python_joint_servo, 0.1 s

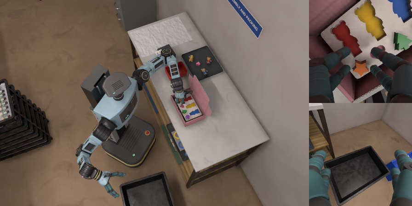R joints -29 25 79 141 88 -89 58, 318 -444 936, 84 13 -53, 27 -94 20, 112, tips 19 -66 131, 19 66 131, -19 66 131, -19 -66 131. L joints 41 78 -27 137 -98 102 -22, 374 293 865, 21 6 -98, 28 -96 0, 34, tips 19 25 131, 19 -25 131, -19 -27 131, -19 26 131. Torso joints 543. Base. Camera 668 -530 2519, -25 38 -89, 87 49 -3
right.servo_j([-0.503, 0.429, 1.386, 2.468, 1.540, -1.548, 1.014])
right.gripper.move(0.112)
right.move_thumb(0.019, -0.066, 0.131)
right.move_index(0.019, 0.066, 0.131)
right.move_middle(-0.019, 0.066, 0.131)
right.move_ring(-0.019, -0.066, 0.131)
left.servo_j([0.710, 1.353, -0.479, 2.392, -1.715, 1.779, -0.386])
left.gripper.move(0.034)
left.move_thumb(0.019, 0.025, 0.131)
left.move_index(0.019, -0.025, 0.131)
left.move_middle(-0.019, -0.027, 0.131)
left.move_ring(-0.019, 0.026, 0.131)
torso.move(0.543)
base.move(0.000, 0.000, 0.000)

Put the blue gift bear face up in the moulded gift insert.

left.servo_j([0.773, 1.447, -0.370, 2.384, -1.531, 1.824, -0.455])
left.move_thumb(0.019, 0.026, 0.131)
left.move_middle(-0.019, -0.026, 0.131)
